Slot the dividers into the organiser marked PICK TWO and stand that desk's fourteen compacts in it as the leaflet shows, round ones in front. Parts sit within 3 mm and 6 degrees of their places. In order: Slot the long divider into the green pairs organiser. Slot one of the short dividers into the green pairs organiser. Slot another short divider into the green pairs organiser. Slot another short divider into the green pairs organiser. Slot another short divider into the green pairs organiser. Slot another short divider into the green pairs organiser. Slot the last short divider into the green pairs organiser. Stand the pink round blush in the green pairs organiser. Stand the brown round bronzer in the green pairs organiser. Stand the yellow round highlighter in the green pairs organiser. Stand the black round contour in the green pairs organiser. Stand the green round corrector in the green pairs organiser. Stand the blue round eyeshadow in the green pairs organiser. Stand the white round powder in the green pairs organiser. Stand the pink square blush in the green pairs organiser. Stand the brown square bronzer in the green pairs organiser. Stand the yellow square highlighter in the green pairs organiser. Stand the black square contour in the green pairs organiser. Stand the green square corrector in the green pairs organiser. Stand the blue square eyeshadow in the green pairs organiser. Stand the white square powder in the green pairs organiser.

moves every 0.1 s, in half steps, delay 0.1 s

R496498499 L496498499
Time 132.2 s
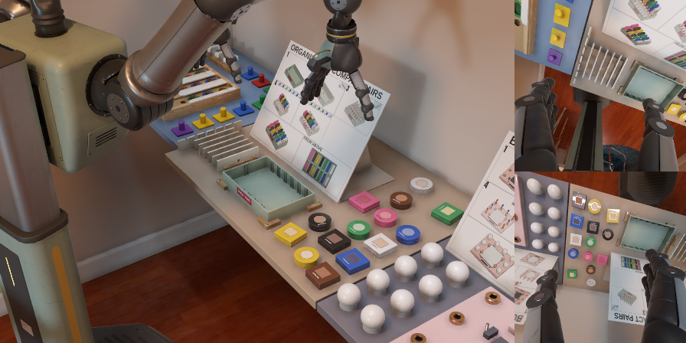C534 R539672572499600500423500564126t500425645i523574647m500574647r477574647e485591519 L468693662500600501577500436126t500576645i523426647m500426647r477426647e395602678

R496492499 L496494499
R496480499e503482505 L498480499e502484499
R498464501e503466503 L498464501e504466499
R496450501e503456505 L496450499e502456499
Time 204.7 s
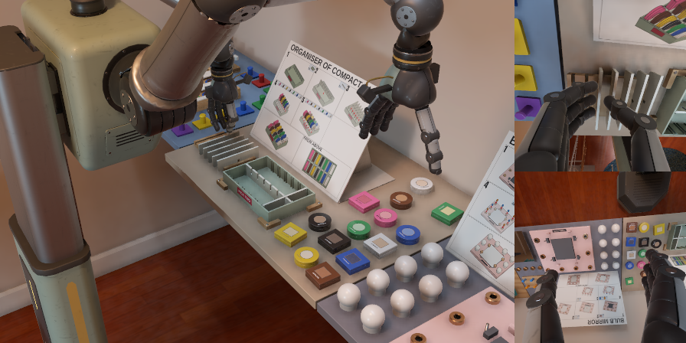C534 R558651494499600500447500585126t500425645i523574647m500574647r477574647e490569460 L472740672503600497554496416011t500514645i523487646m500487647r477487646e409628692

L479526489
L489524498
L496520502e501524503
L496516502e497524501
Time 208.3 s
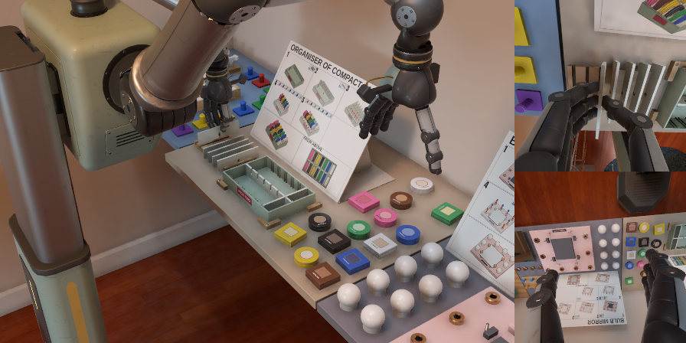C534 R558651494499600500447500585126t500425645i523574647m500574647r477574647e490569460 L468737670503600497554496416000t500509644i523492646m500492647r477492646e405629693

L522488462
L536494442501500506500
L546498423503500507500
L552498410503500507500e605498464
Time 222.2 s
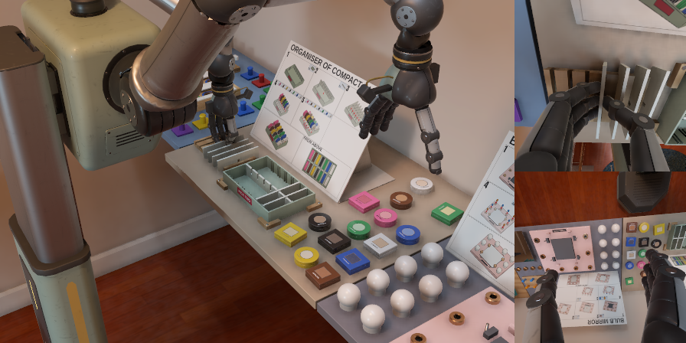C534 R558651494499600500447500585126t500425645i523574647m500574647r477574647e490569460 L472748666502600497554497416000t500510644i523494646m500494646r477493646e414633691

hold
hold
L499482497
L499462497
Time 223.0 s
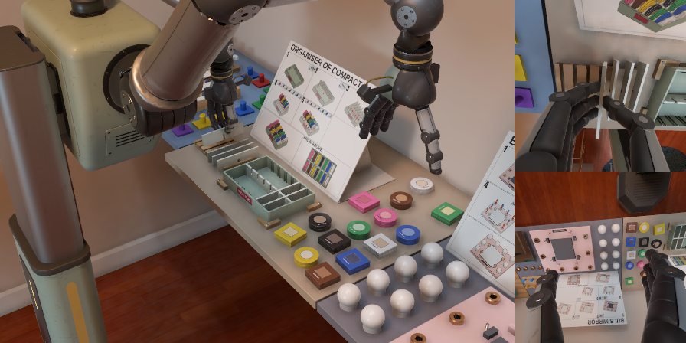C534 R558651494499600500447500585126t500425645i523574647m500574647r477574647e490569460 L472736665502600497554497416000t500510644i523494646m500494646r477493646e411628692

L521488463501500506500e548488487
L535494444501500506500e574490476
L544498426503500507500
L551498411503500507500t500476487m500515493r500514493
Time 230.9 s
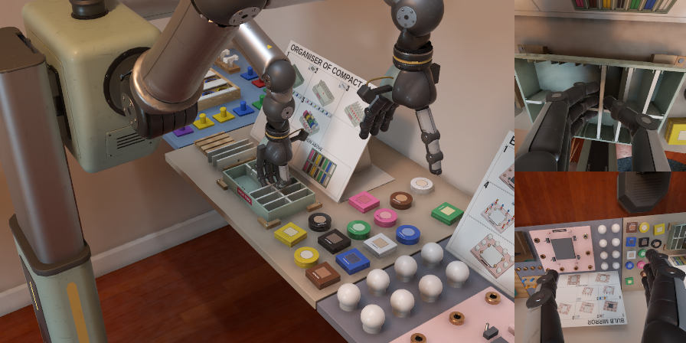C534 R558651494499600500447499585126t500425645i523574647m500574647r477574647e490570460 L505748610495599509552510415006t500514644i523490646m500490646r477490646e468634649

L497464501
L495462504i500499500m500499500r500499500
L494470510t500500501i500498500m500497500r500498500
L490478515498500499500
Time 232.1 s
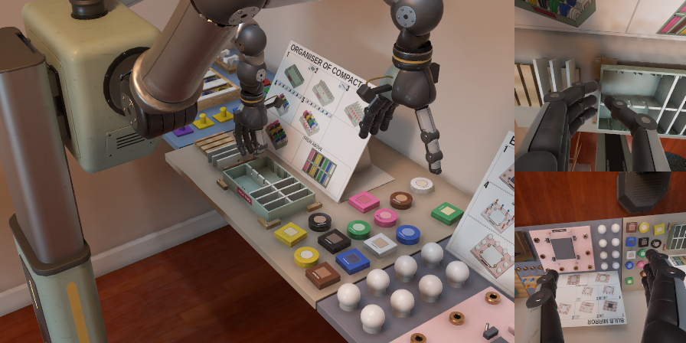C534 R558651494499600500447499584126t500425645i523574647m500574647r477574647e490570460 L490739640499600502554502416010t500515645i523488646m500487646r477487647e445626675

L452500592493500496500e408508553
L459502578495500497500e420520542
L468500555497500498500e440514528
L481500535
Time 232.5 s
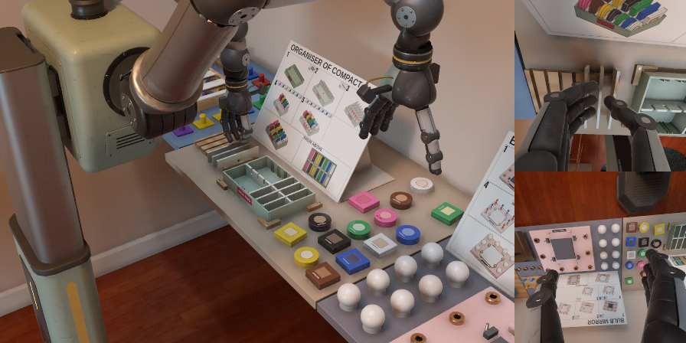C534 R558651494499600500447499585126t500425645i523574647m500574647r477574647e490570460 L481740657501600497554497416010t500515645i523488646m500487646r477487647e426627687

L490498520
L495500508500498500500
L497498505
hold
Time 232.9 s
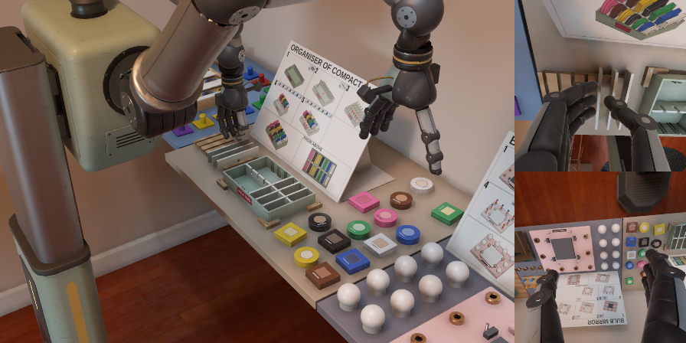C534 R558651494499600500447499585126t500425645i523574647m500574647r477574647e490569460 L479740661502600497555496416010t500515645i523488646m500487646r477487647e420628689

hold
hold
hold
L485508493
L474520489
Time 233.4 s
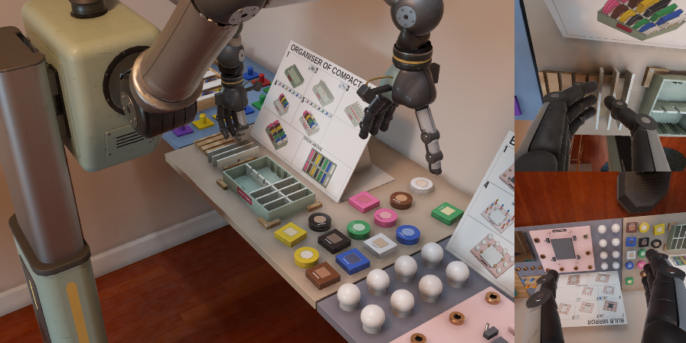C534 R558651494499600500447500585126t500425645i523574647m500574647r477574647e490569460 L479740662502600497555496416010t500515645i523488646m500487646r477487647e420628689

L476526492
L489524498
L496520502
L496516502
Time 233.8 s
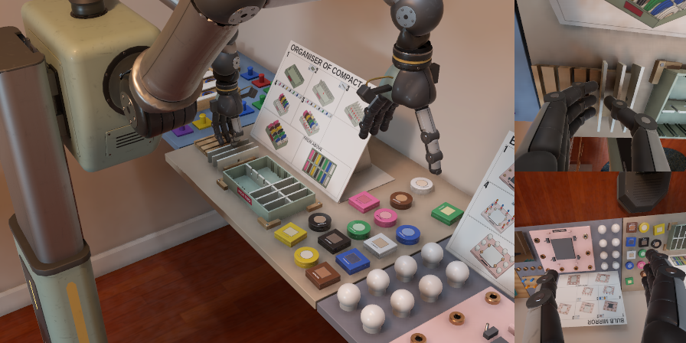C534 R558651494499600500447500585126t500425645i523574647m500574647r477574647e490569460 L475745660502600497555497416010t500515645i523488646m500487646r477487647e419631690

L494510501
L496504502
hold
hold
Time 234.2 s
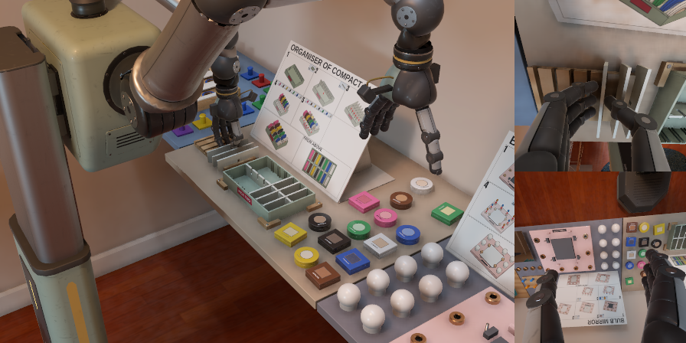C534 R558651494499600500447499585126t500425645i523574647m500574647r477574647e490569460 L475747661502600497555497416010t500515645i523488646m500487646r477487647e419632690

hold
Lt500498500i500501500m500501500r500502500
Lt500495500i500504500m500504500r500505500
L498500499t500497500r500505500
Lt500500499i500504500m500505500r500505500
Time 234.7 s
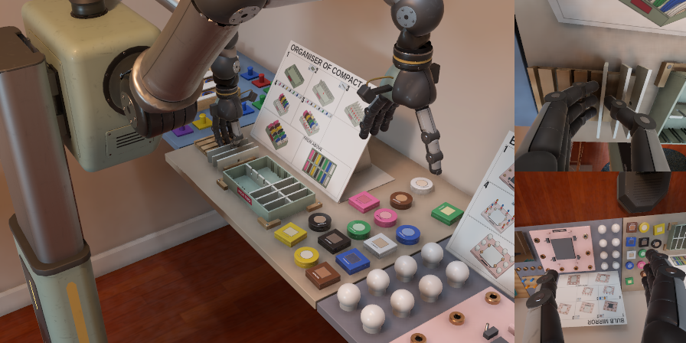C534 R558651494499600500447499585126t500425645i523574647m500574647r477574647e490569460 L475747661502600497555496416007t500513645i523489646m500489646r477490647e419632690

Lt500501499i500504500m500505500r500505499
Li500504500m500505500
Lt500499500i500499500m500499500r500501500
Lt500489496i500503498m500503498r500504498
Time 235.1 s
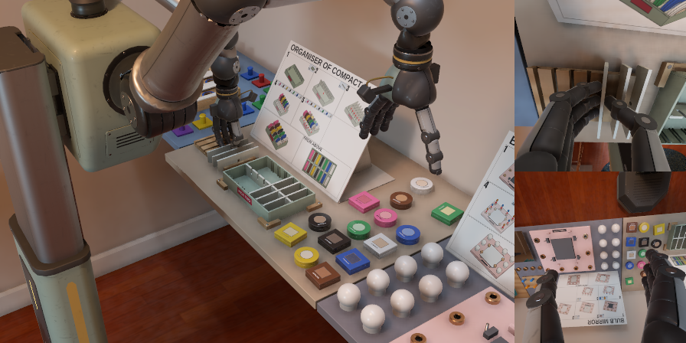C534 R558651494499600500447500585126t500425645i523574647m500574647r477574647e490569460 L475748661502600497555497416003t500515645i523494646m500494647r477494647e419632690

L498498499t500479490i500508496m500508496r500509496
Lt500474485i500512494m500513493r500513493
Lt500476486r500514493
L498498499i500512495m500513494
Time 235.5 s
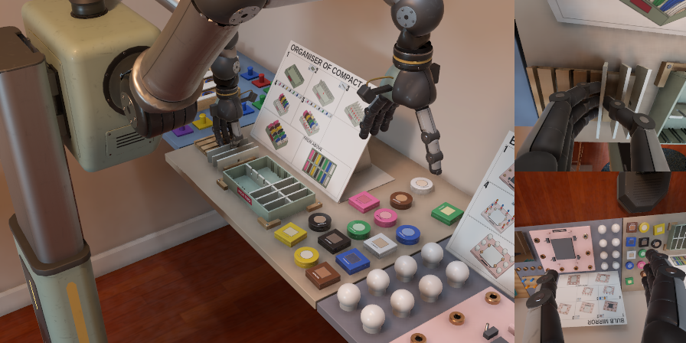C534 R558651494499600500447499585126t500425645i523574647m500574647r477574647e490569460 L475747661502600497555497416000t500511644i523494645m500494646r477494646e419632690

L499498497t500477487
L499500497
hold
hold
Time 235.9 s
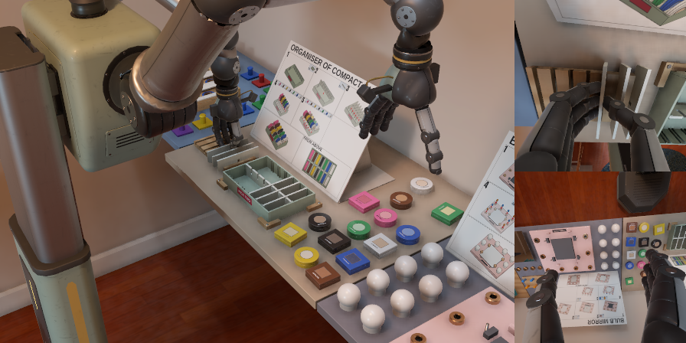C534 R558651494499600500447500585126t500425645i523574647m500574647r477574647e490569460 L475748660502600497555497416000t500511644i523494646m500494646r477494646e419632690

L499500497
hold
hold
hold
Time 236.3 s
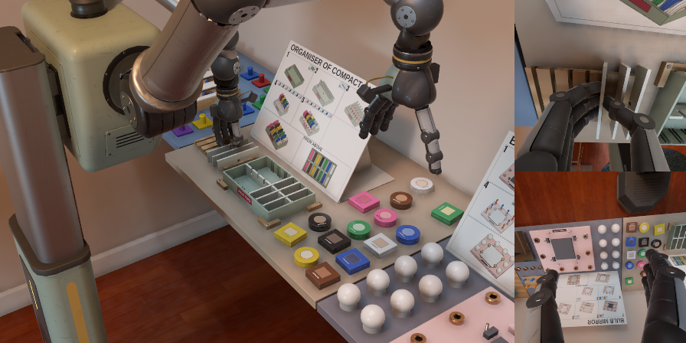C534 R558651494499600500447500585126t500425645i523574647m500574647r477574647e490569460 L475748660502600497555497416000t500511644i523494646m500494646r477494646e419632690

L498482499
L498462499
L499442497
L498434496
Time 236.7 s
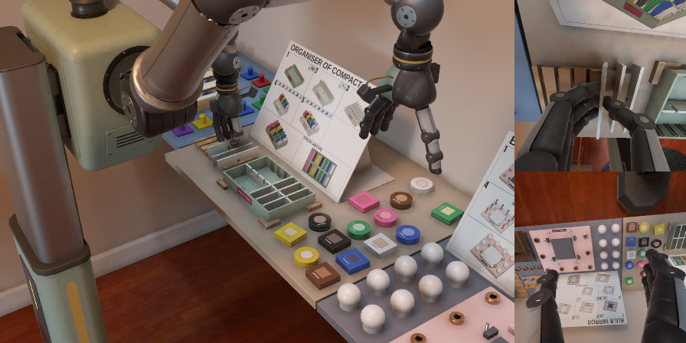C534 R558651494499600500447500585126t500425645i523574647m500574647r477574647e490569460 L475743660502600497554497416000t500511644i523494646m500494646r477494646e418630690

L503448492
L507472485501500503500
L518486467500502504500
L530494448501500506500e565492475
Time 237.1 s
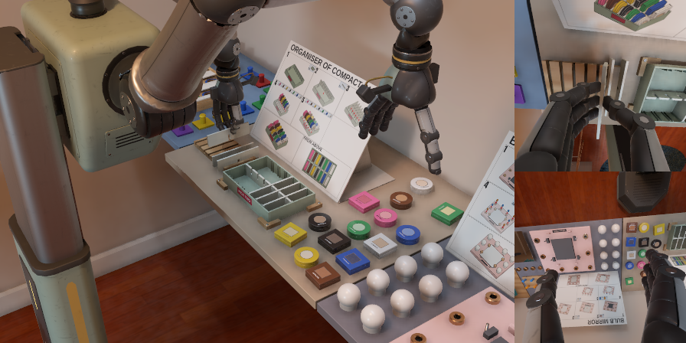C534 R558651494499600500447500585126t500425645i523574647m500574647r477574647e490569460 L477733657501600497554497416000t500511644i523494646m500494646r477494646e418625690

L540498428503500507500t500477488i500513494e588494461
L548498415504500509500
L551500411504502509500
L552500410504502509500
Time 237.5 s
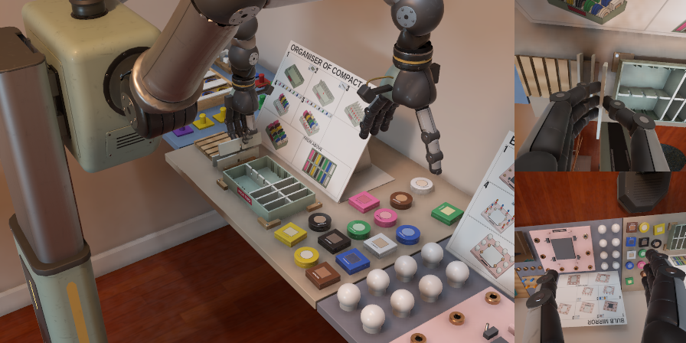C534 R558651494499600500447500585126t500425645i523574647m500574647r477574647e490570460 L486733642495600499554502416000t500511644i523494646m500494646r477494646e435624682

L550500409504500509500
L548500412503500507500
L541500427503500507500
L530502444501500506500
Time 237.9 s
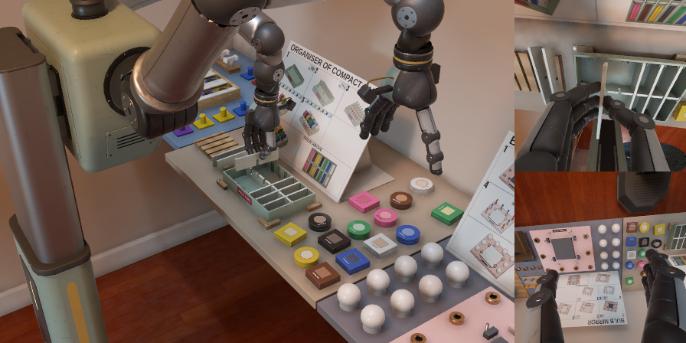C534 R558651494499600500447500585126t500425645i523574647m500574647r477574647e490570460 L498733622489599502553507416000t500511644i523494646m500494646r477494646e455626667

L518504467
L506506487
L499506497
L498504499500500500500
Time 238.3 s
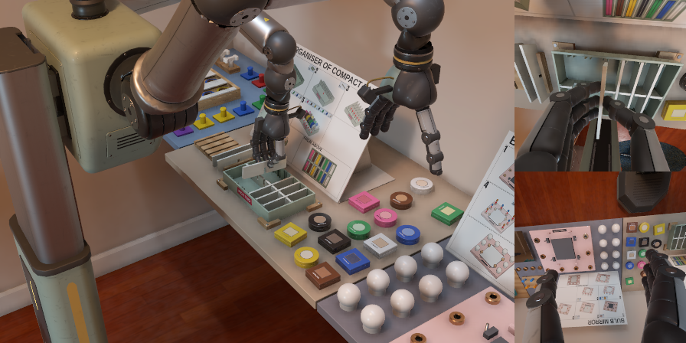C534 R558651494499600500447499585126t500425645i523574647m500574647r477574647e490570460 L501735616487599502553509416000t500511644i523494646m500494646r477494646e462628658

L498502499
hold
L497500501
hold
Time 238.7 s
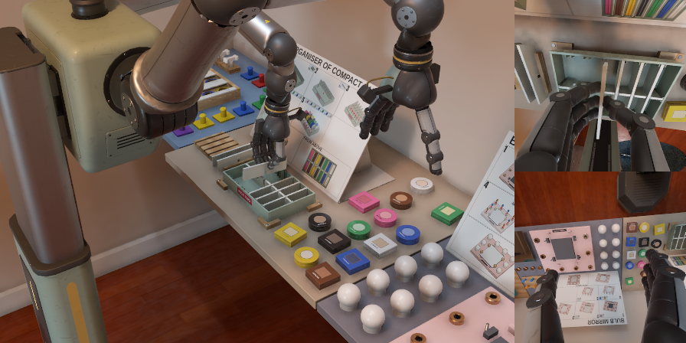C534 R558651494499600500447499585126t500425645i523574647m500574647r477574647e490570460 L502735616486599502553509416000t500511644i523494646m500494646r477494646e462629658

L496500502
hold
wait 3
L497500501
L496504502503500499500
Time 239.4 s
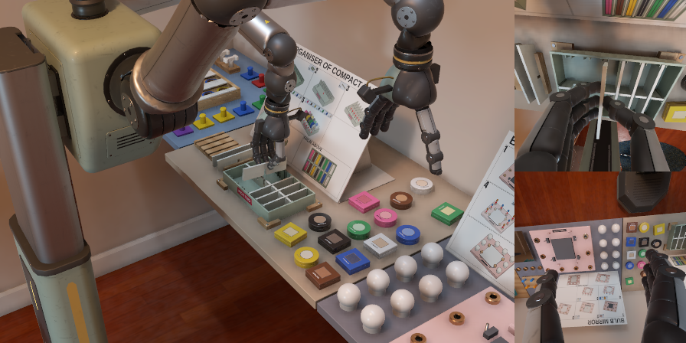C534 R558651494499600500447499585126t500425645i523574647m500574647r477574647e490570460 L501736616487599502553509416000t500511644i523494646m500494646r477494646e462629658

L495508504504502500500
L496510502t500478488i500514493
L497510501
L497508501
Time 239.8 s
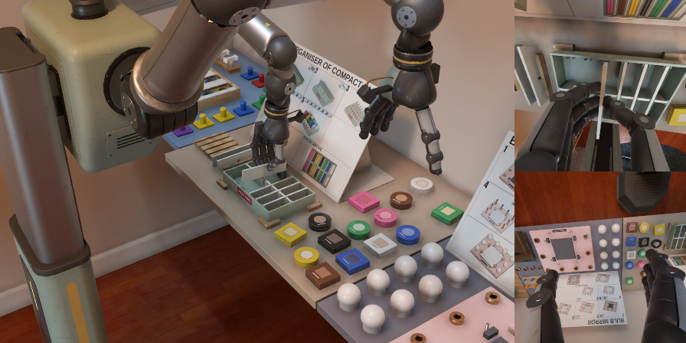C534 R558651494499600500447499585126t500425645i523574647m500574647r477574647e490570460 L501737617486599504553511416000t500511644i523494646m500494646r477494646e463630657

L496508502
L497506501
L499504502
L499502502
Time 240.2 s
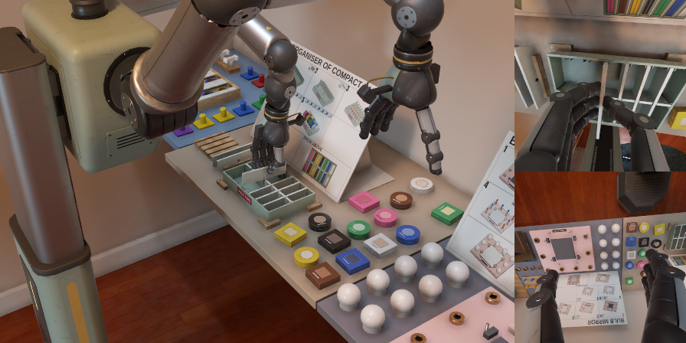C534 R558651494499600500447499585126t500425645i523574647m500574647r477574647e490570460 L501739617486599504553511416000t500511644i523494646m500494646r477494646e463631657

L499500502
L501500503
L502498504
L497498501
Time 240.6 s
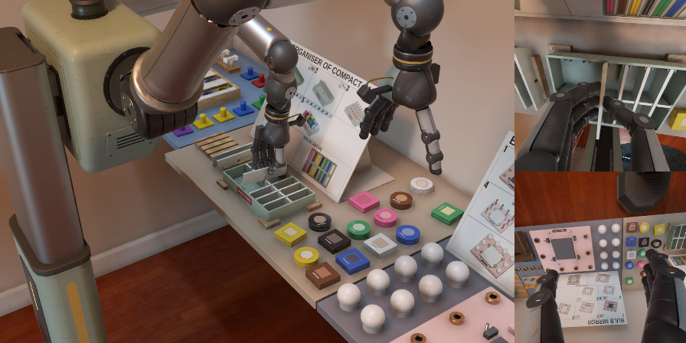C534 R558651494499600500447499585126t500425645i523574647m500574647r477574647e490570460 L501740617486599504552511416000t500511644i523494646m500494646r477494646e464631656

hold
hold
hold
hold
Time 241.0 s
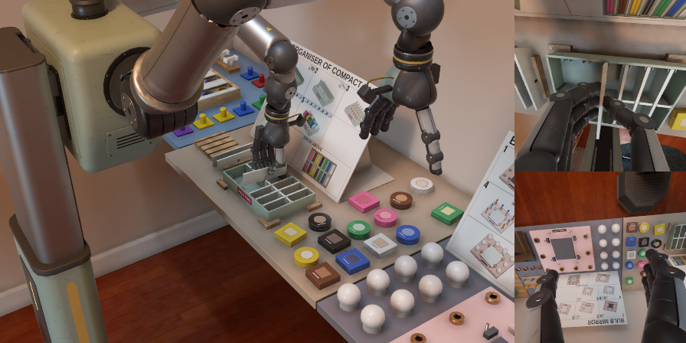C534 R558651494499600500447499585126t500425645i523574647m500574647r477574647e490570460 L501740617486599504552511416000t500511644i523494646m500494646r477494646e463631656

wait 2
L497500501503500499500
L498500499504498498500
L498502499506498494500
L497502501504500493500
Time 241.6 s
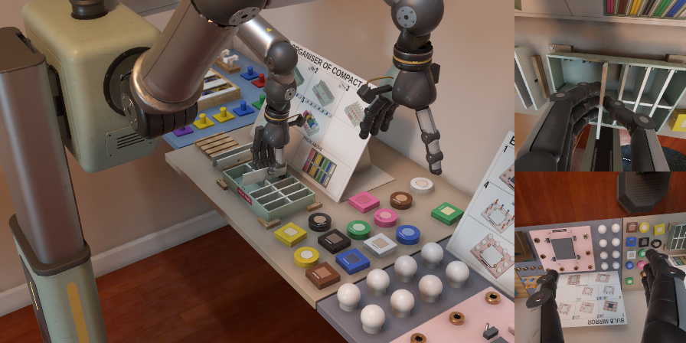C534 R558651494499600500447499585126t500425645i523574647m500574647r477574647e490570460 L501740617487599506553512416000t500511644i523494646m500494646r477494646e464631656

L497502501504500493500
L497504501504500493500
L497506501504500493500
L497508501503500495500
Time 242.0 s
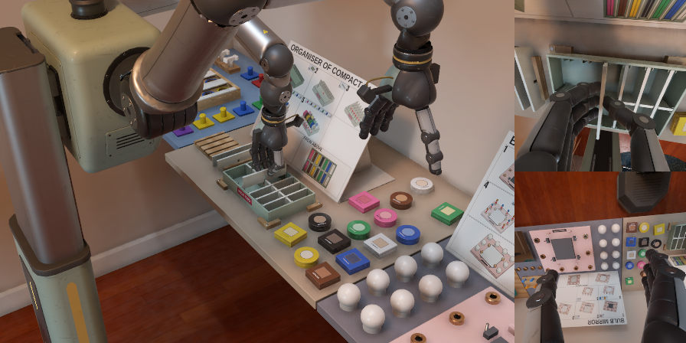C534 R558651494499600500447499585126t500425645i523574647m500574647r477574647e490570460 L501741616491599509554512416000t500511644i523494646m500494646r477494646e464632656

L497510501502500497500
L497510501
L497510501
L497510501
